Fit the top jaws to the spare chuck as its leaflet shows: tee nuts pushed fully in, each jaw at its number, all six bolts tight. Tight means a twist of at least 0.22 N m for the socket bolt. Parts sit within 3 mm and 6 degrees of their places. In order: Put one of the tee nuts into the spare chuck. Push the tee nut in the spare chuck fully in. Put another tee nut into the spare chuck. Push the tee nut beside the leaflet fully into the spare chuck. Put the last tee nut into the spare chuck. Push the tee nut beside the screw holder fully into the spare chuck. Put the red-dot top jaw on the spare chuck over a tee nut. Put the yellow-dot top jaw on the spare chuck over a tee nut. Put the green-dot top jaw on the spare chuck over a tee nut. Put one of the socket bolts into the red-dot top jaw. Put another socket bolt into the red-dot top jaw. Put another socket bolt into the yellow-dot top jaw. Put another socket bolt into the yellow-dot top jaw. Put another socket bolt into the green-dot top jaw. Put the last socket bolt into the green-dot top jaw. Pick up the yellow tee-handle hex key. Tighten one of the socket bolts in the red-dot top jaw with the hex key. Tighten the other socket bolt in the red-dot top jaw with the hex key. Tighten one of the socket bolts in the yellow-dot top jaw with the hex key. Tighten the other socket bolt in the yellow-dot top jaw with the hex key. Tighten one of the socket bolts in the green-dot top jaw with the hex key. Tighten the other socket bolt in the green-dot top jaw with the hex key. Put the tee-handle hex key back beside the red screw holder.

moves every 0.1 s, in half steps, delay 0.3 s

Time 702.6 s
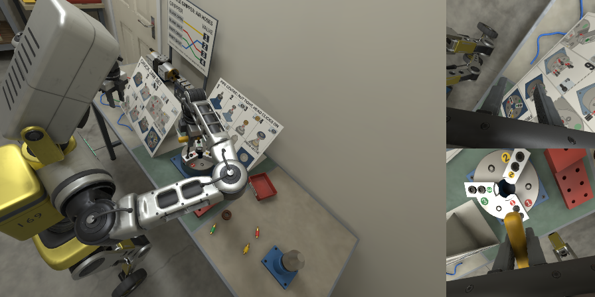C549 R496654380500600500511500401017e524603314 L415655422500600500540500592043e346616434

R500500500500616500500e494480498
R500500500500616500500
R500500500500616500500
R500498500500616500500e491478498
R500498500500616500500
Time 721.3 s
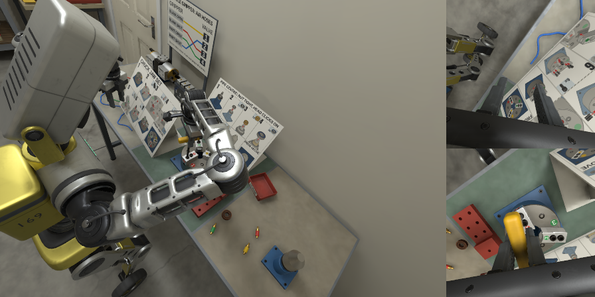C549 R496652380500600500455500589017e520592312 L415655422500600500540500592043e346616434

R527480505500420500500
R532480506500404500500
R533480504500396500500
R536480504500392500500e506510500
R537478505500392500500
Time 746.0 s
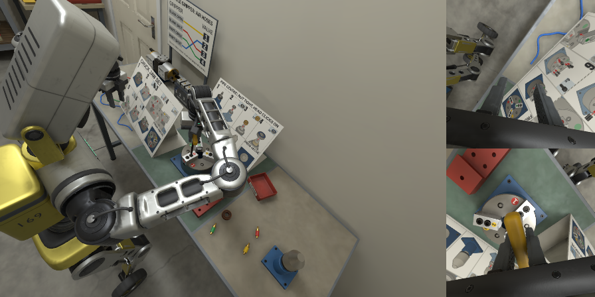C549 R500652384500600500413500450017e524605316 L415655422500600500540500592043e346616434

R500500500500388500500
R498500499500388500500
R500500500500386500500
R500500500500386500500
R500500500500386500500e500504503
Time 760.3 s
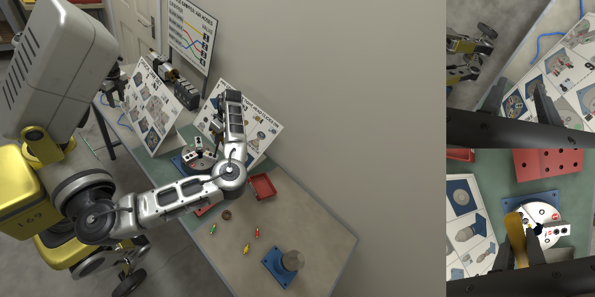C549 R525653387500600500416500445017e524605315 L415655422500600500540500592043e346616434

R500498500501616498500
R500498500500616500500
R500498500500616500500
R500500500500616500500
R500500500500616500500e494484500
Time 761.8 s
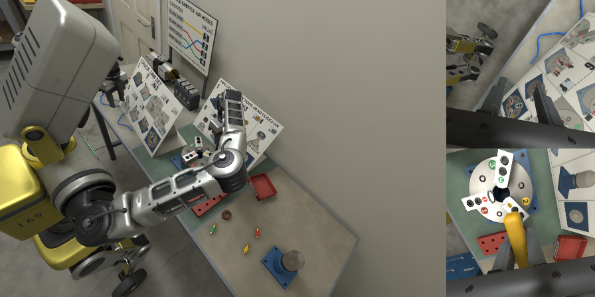C549 R525652387500600500575500566017e520595315 L415655422500600500540500592043e346616434

R500500500500388500500
R500500500500388500500
R501500498500388500500
R501500498500386500500e503506500
R500500500500386500500
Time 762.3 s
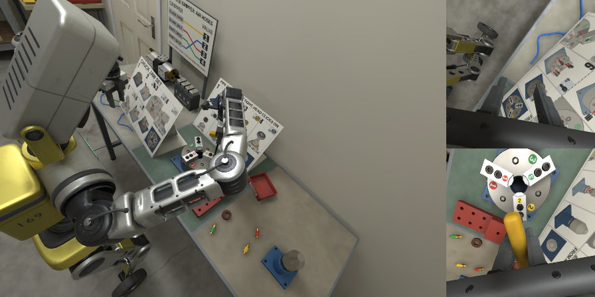C549 R525651387500600500481500598017e522599315 L415655422500600500540500592043e346616434

R499498502500386500500
R500500500500386500500
R500500500500388500500
R500500500500388500500
R500500500500386500500
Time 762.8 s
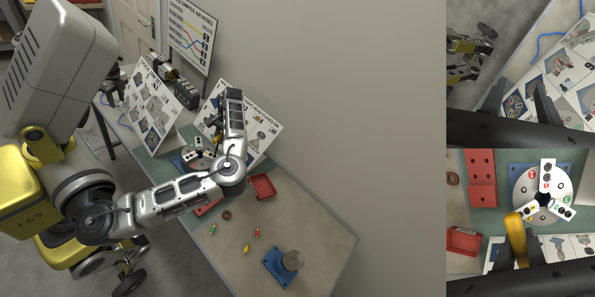C549 R525651387500600500408500538017e523602315 L415655422500600500540500592043e346616434

R500500500500386500500e502504501
R500500500500386500500
R500500500500386500500
R500500500500386500500
R500500500500386500500
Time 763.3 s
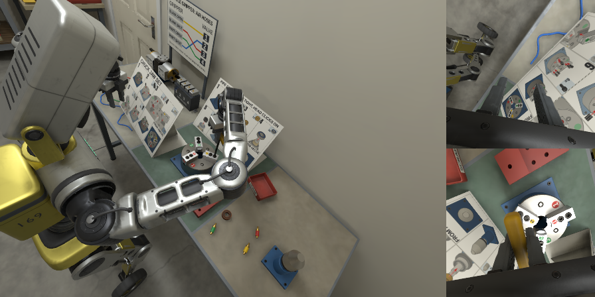C549 R525651387500600500423500436017e524604315 L415655422500600500540500592043e346616434

R500500500500388500500
R500500500500388500500
R500498500500386500500
R500500500500386500500e500500500
R500500500500386500500
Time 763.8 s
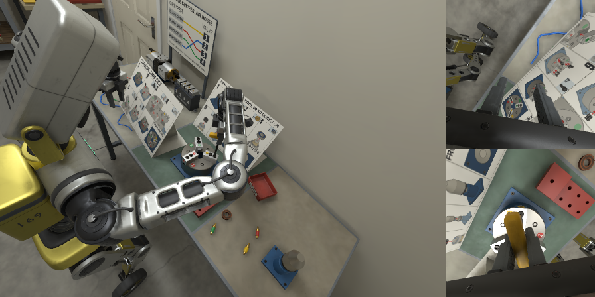C549 R525651387500600500532500405017e525608315 L415655422500600500540500592043e346616434

R500500500500394500500
R500504500500436500500
R500506500498478499500
R500506500
R500508500500500500500
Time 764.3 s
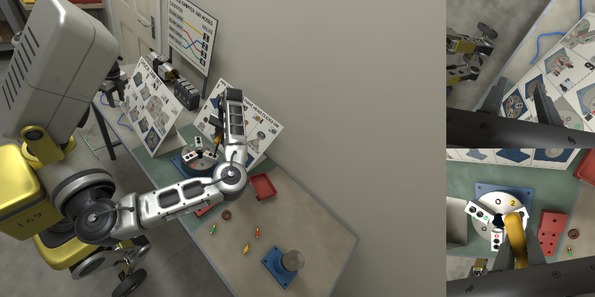C549 R525651387499600500594501467017e525609316 L415655422500600500540500592043e346616434

hold
hold
hold
R497500500502550501500
R498500499502598501500
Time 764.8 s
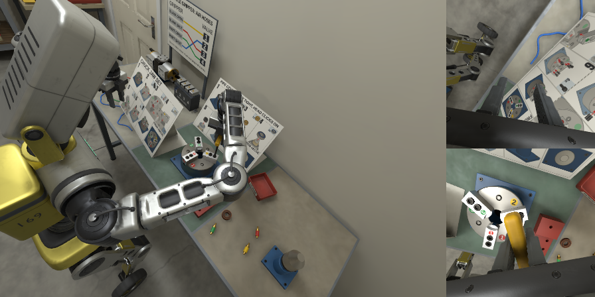C549 R525653387500600500596500471017e525609316 L415655422500600500540500592043e346616434

R500500500500614500500
R499500502500616500500
R499498502502616501500e498490496
R499498502502614501500
R500500500502616501500
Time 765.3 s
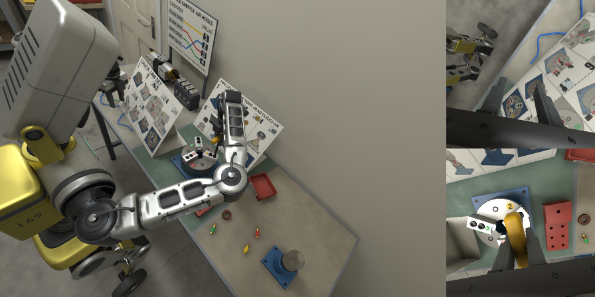C549 R525653387500600500554500416017e525609316 L415655422500600500540500592043e346616434

R500500500500616500500
R500500500502616501500e498486496
R499500502502616501500
R499500502500616500500
R499500502500616500500
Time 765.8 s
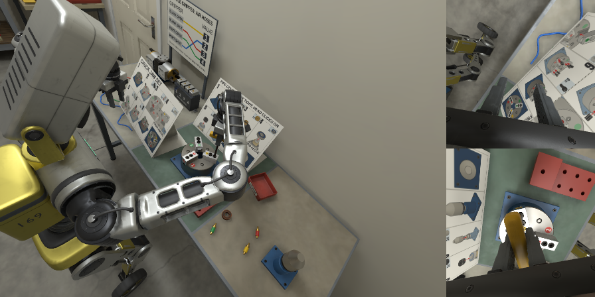C549 R525653387500600500448500414017e525606315 L415655422500600500540500592043e346616434

R500500500500616500500
R500500500500616500500
R500498500500616500500
R498498499500616500500e496484499
R500498500500616500500
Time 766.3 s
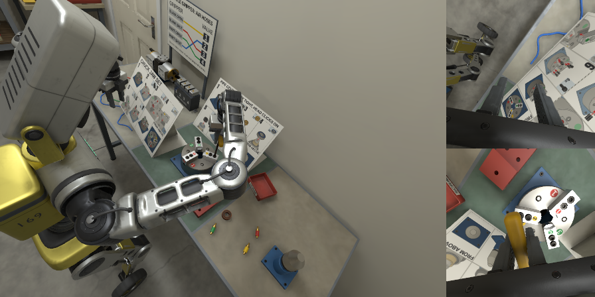C549 R525653387500600500400500509017e524604315 L415655422500600500540500592043e346616434

R500500500500616500500
R500500500500616500500
R500500500500616500500
R499500502500616500500e492482501
R499500502500616500500
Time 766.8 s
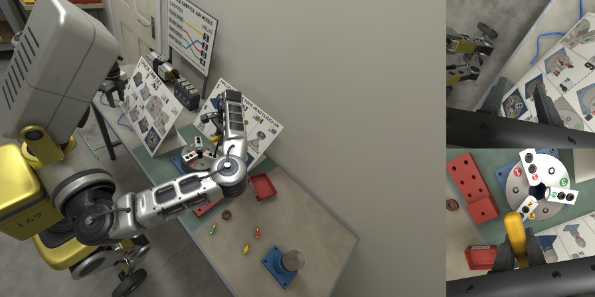C549 R525653387500600500474500597017e523600315 L415655422500600500540500592043e346616434

R500498500500616500500
R500498500502606501500
R500492500
R497484500500494500500
R499484502500438500500
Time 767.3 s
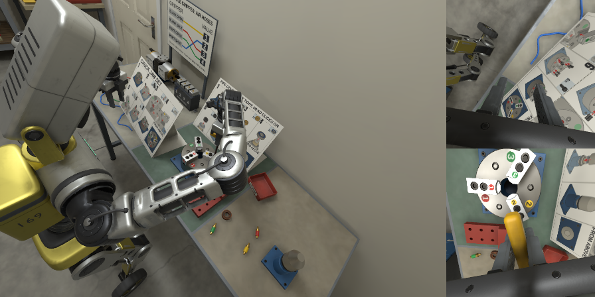C549 R525653387500600500573500568017e521596315 L415655422500600500540500592043e346616434

R500496500500402500500
R501502498500390500500
R501500498500388500500
R500498500500388500500e503506500
R500500500500388500500
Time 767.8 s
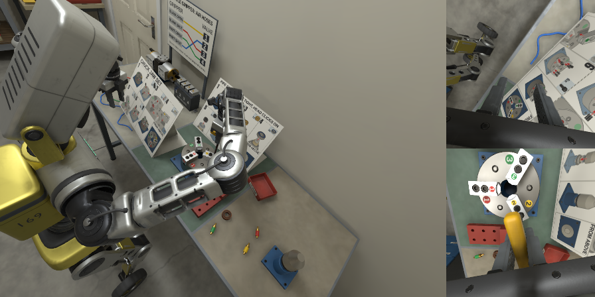C549 R525651387500600500534500594017e522598315 L415655422500600500540500592043e346616434

R500500500501386498500
R501500498500386500500
R500500500500386500500
R499500502500386500500
R500500500500386500500
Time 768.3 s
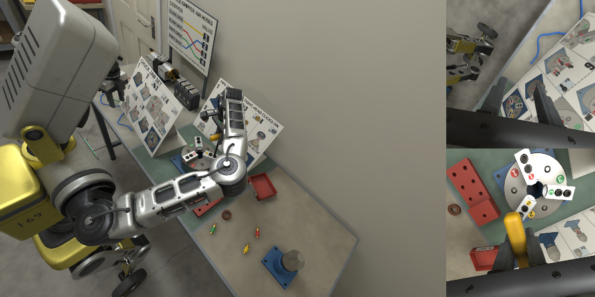C549 R525651387500600500432500574017e523601315 L415655422500600500540500592043e346616434

R500500500500388500500
R500500500500388500500e500502500
R500500500500386500500
R500498500500386500500
R500500500500386500500
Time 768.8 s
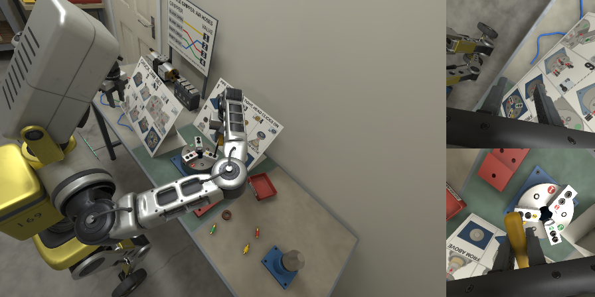C549 R525651387500600500407500464017e524604315 L415655422500600500540500592043e346616434

R500500500500386500500
R500500500500386500500
R500500500500386500500
R500500500500388500500
R500500500500388500500e500502500
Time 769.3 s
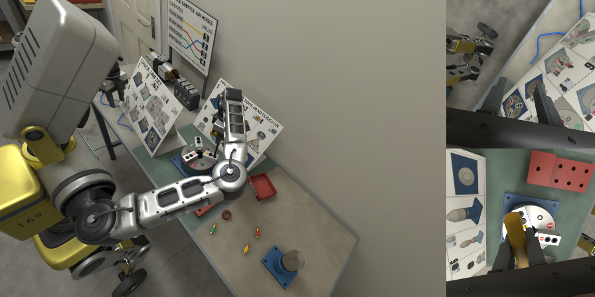C549 R525651387500600500489500401017e525607315 L415655422500600500540500592043e346616434

R500500500500386500500
R500498500500386500500
R500500500500394500500
R500504500498434499500
R500506500
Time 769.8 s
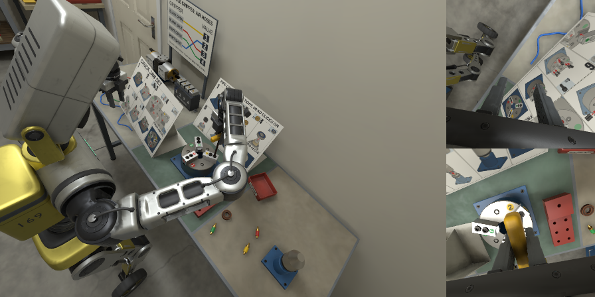C549 R525651387500600500576500436017e525609316 L415655422500600500540500592043e346616434

R500508500500496500500
R500508500
hold
hold
hold
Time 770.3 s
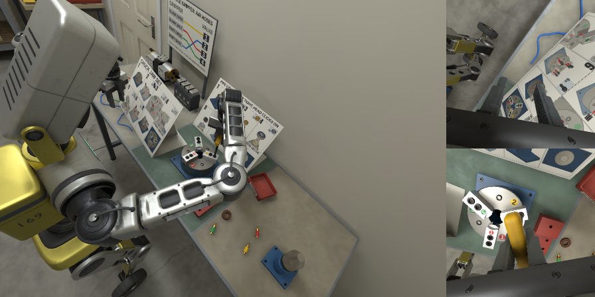C549 R525653387500600500596500471017e525610316 L415655422500600500540500592043e346616434

R498500499500550500500
R498500499502600501500
R499500502502614501500e498488499
R499500502502614501500
R499500502500616500500
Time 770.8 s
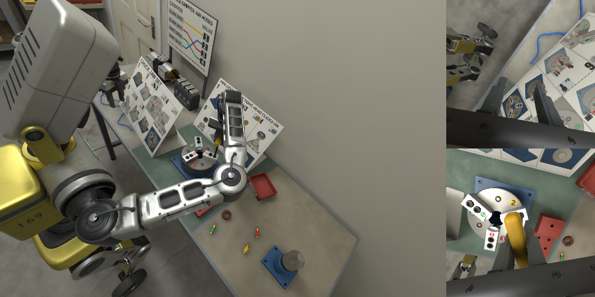C549 R525653387500600500585500447017e526610315 L415655422500600500540500592043e346616434

R500500500500616500500
R500500500502616501500
R500500500502616501500
R499500502502616501500
R499500502500616500500e496484502
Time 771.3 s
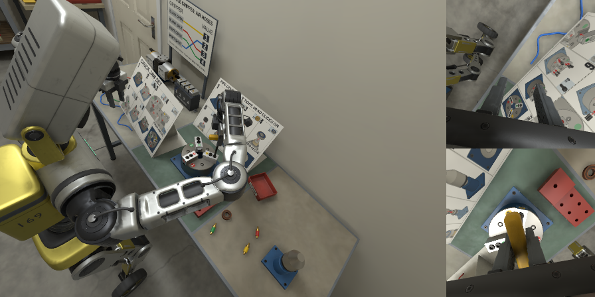C549 R525653387500600500490500400017e525608315 L415655422500600500540500592043e346616434

R499500502500616500500
R500500500502616501500
R500500500502616501500
R500500500500616500500
R499500502500616500500
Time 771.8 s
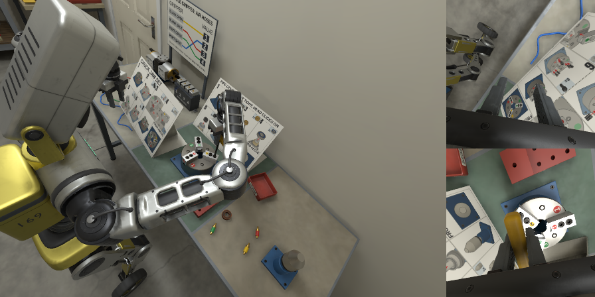C549 R525653387500600500406500465017e524605315 L415655422500600500540500592043e346616434

R499500502500616500500
R500500500500616500500e494482498
R500500500500616500500
R498500499500616500500
R499500502500616500500
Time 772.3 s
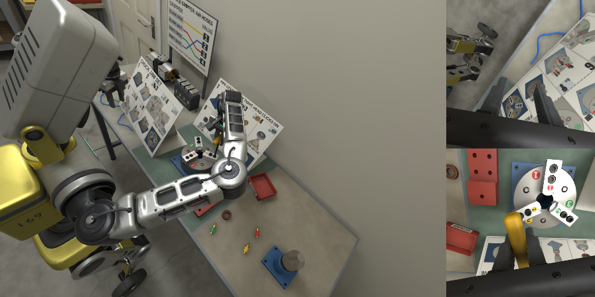C549 R525654387500600500435500576017e523602315 L415655422500600500540500592043e346616434

R500500500500616500500
R500500500502616501500
R500500500502616501500
R499498502500606500500
R499492502500554500500
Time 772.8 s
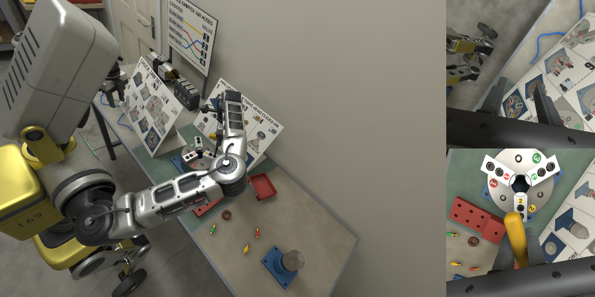C549 R525654387500600500529500596017e522599315 L415655422500600500540500592043e346616434

R500484500502494501500
R500484500502440501500
R500496500500402500500e502504501
R500502500500390500500
R500500500500388500500
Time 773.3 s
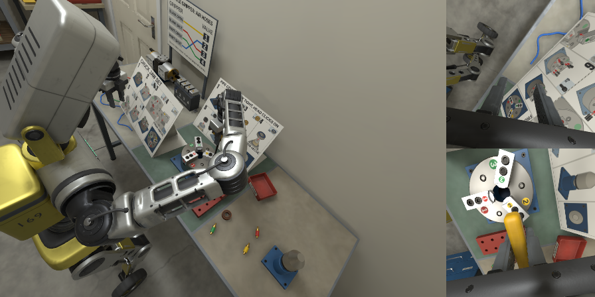C549 R525651387500600500561500579017e522598315 L415655422500600500540500592043e346616434

R501500498498386499500
R500500500500386500500
R500500500500388500500
R500500500500388500500
R500498500500386500500
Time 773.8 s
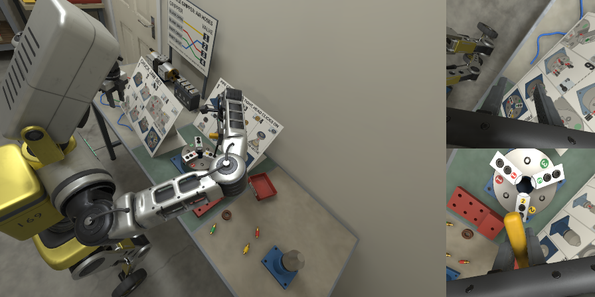C549 R525652387500600500469500595017e523601315 L415655422500600500540500592043e346616434

R500500500500386500500
R500500500500386500500e501504498
R500500500500386500500
R500500500500386500500
R500500500500388500500
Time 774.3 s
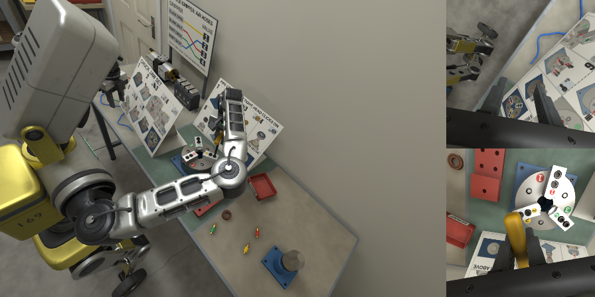C549 R525652387500600500400500507017e524604315 L415655422500600500540500592043e346616434

R500500500500388500500
R500500500500386500500
R500500500500386500500
R500500500500386500500
R500498500500386500500e500502500
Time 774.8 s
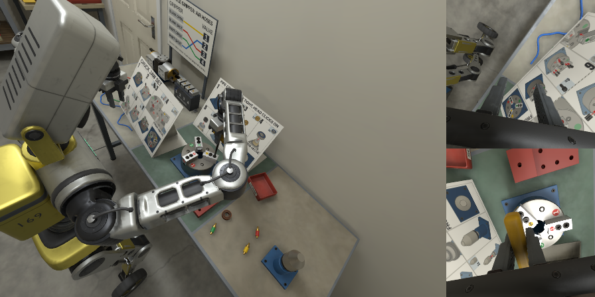C549 R525652387500600500448500415017e525607315 L415655422500600500540500592043e346616434

R498500499500386500500
R500500500500386500500
R500500500498386499500
R500498500498388499500
R500500500500396500500
